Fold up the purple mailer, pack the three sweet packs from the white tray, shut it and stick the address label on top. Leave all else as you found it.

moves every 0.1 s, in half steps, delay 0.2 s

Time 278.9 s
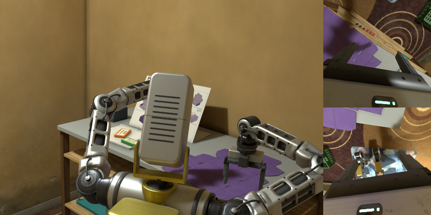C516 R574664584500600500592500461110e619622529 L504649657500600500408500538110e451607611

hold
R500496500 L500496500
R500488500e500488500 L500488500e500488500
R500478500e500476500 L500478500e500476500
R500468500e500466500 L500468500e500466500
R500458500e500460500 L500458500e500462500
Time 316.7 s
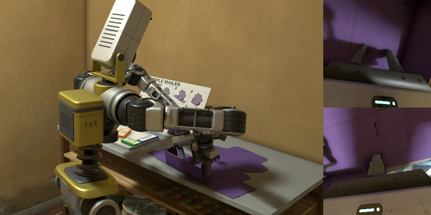C516 R551686654519597515562500421000e560605582 L539690688527590466421500438055e471602737

R468506503
R498502500
R540496491
R575492480
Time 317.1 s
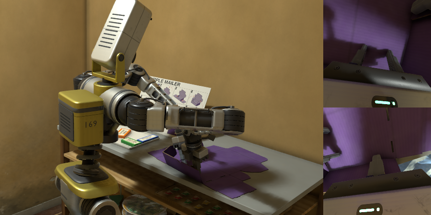C516 R544687655519597515562500421000e560607586 L539690688527590466421500438055e471602737

R579494458496500504500
R566500444494500508500
R549504461488500516500
R542502491479500523500
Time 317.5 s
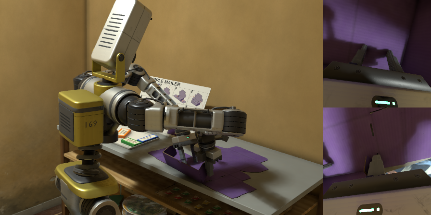C516 R559685647516598513562500421000e559605574 L539690688527590466421500438055e471602737

R564502510481500523500
R590504511488500516500
R604508507494500508500
R604508511498502502500
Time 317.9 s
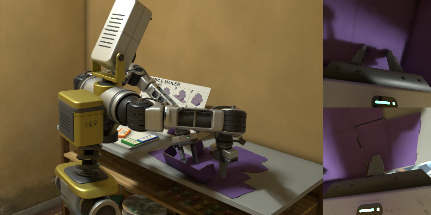C516 R573686646501600501561500421000e560605580 L539690688527590466421500438055e471602737

R592510517500514500500
R575512520500526500500
R555512522500532498500
R537512521500534498500
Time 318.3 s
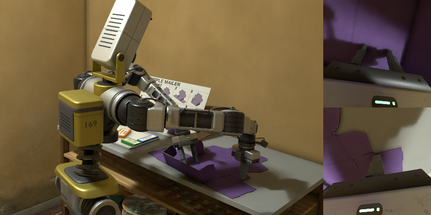C516 R593687650499600500553501415000e560609590 L539690688527590466421500438055e471602737

R520508515500522498500
hold
hold
hold
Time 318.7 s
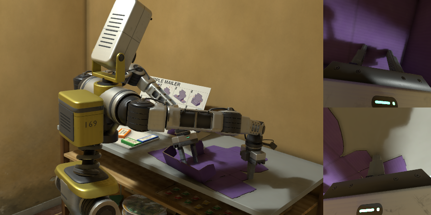C516 R597689653500600500539500408000e560611596 L539690688527590466421500438055e471602737

hold
hold
R506504502
R506506502
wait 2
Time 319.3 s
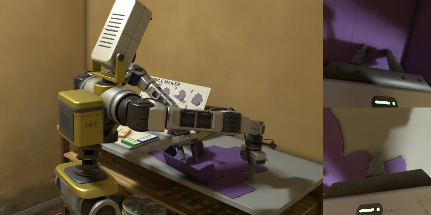C516 R598689653500600500539500408000e560611596 L539690688527590466421500438055e471602737

hold
R500514506
R498524510
R494518514
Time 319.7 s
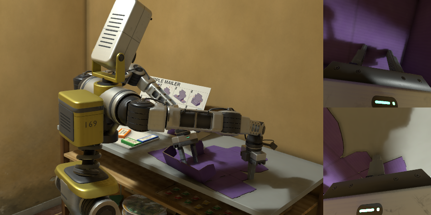C516 R597690653500600500539500408000e559612596 L539690688527590466421500438055e471602737

R492508514e500494514
R494504510e500492508
R494502510
R494494508
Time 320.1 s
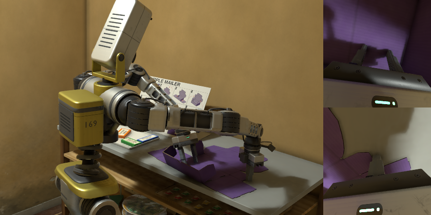C516 R597692655501600500539499408000e559612599 L539690688527590466421500438055e471602737

R494482510
R490468514
R485460520
R481458525
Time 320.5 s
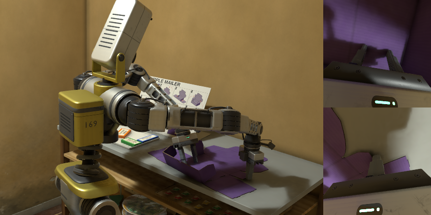C516 R596688655501600499539499408000e559610598 L539690688527590466421500438055e471602737

R475460533
R467464545
R458472555
R452490561
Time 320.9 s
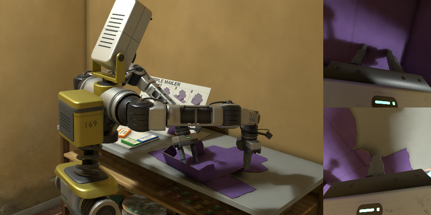C516 R592677661501600499539499408000e559604599 L539690688527590466421500438055e471603737

R454510561
R458536555
R467560545
R479576529
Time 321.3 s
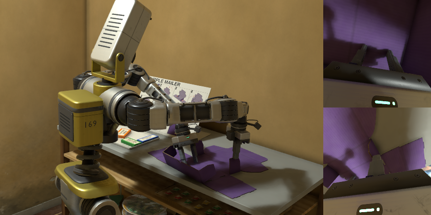C516 R581676674500600501539501408000e557604608 L539690688527590466421500438055e471603737

R494584510
R502560498
R502510502 L500520500
R510468492 L502500496
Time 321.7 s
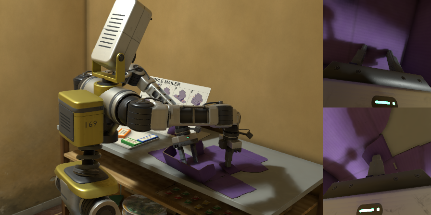C516 R578689678500600500539500408000e555611614 L539690688527590466421500438055e471602737

R521440481 L506480488504500502503
R527430471 L515474470506500502500
R529434467500498500511 L519486459506500504500
R525450479498490502500 L523498453506500506500
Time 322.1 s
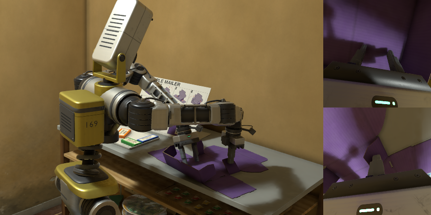C516 R582678674500600500539500408000e557605609 L540687685525591468421500438058e474599735

R518468493498482504522 L523502455506500506500
R510486500496474506500 L517508467506500502500
R504504502496470506506 L511516480504500500503
R498524504498476504500 L506522492
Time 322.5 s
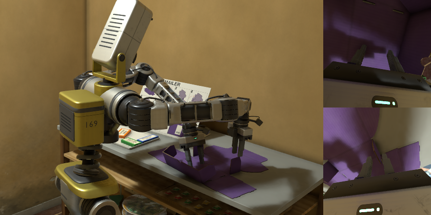C516 R586670672498600499551500414028e557602608 L545688676522594473421500438058e482599726

R498538502498484502500 L502522498
R496546498 L498522500
R496548496500498500500 L498526500
R498532498 L498528500
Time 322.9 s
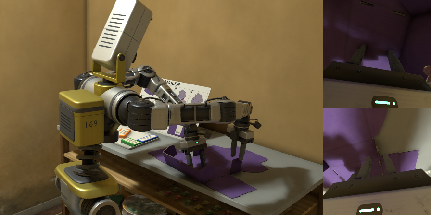C516 R585677672496600496562500421034e557607611 L545690675522594473421501438061e483601725

R502512500
hold
hold
R502502500500500500497
hold
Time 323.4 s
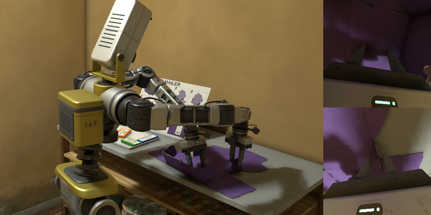C516 R585681671496600497562500421034e557609610 L545690675522594472421500438061e483602725

R504502500500500500497
R504502502500500500497
R502502502500500500497
R502502500500500502497
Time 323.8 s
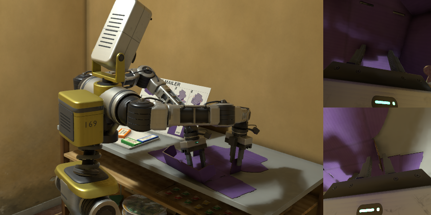C516 R585681671496600497562500421028e557609610 L545690675522594472421500438061e483602725

R504502500500500502497
R502504500500500500497
R500504502500500500497
R504502500500500500497
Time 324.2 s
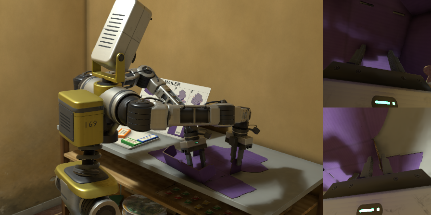C516 R585681671496600497562500421022e557609610 L545690675522594472421500438061e483602725

R504502500500500500497
R502502500500500500497
R502502500500500502497
R502502500500500502497
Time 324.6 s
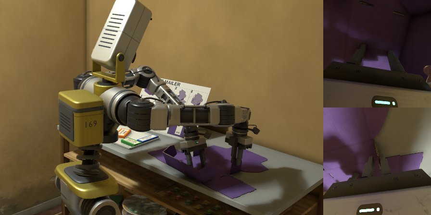C516 R585681671496600497562500421016e557609610 L545690675522594472421500438061e483602725

R502502502500500500497
R502502502500500500497
R502502500500500500497
hold
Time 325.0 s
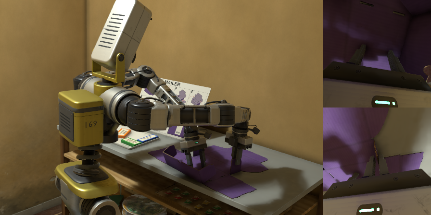C516 R585681671496600497562500421010e557609610 L545690675522594472421500438061e483602725

R504504500500500500497
hold
R502502500500500498500e500488496
R496498494508500488500
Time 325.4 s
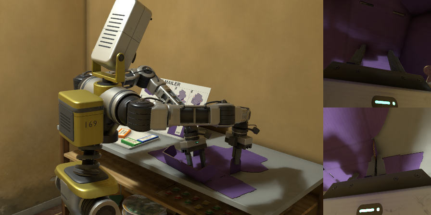C516 R584681671496600497562500421002e557609610 L545690675522594472421500438061e483602725

R486492486517500476500
R479490479521500473500
R471492473521500475500
R465498471521500475500 L500528502502498502500
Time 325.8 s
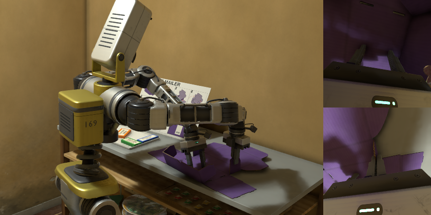C516 R583679670510599507562499421002e560603598 L545690674522594472421500439061e483602725

R457504469519498477500
R453516467517498478500
R453530467515498482500
R455542469506498492507
